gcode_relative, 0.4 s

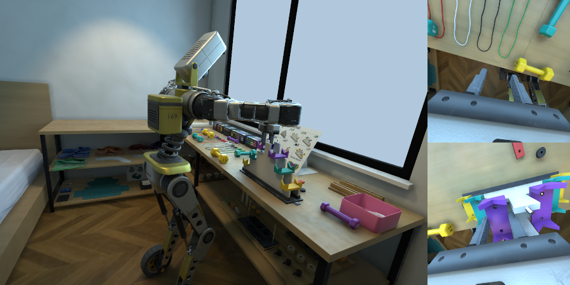R 386 -255 193, 0 0 -100, -19 -98 0, 41. L 420 270 211, 0 0 -100, -14 -99 0, 52. Base. Camera -482 -937 471, 59 77 -25, 80 -59 8

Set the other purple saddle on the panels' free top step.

T1 G91 G1 X0.9 Y0.9 Z-7.9 A0.5 B0.0 C-0.5 S30.2
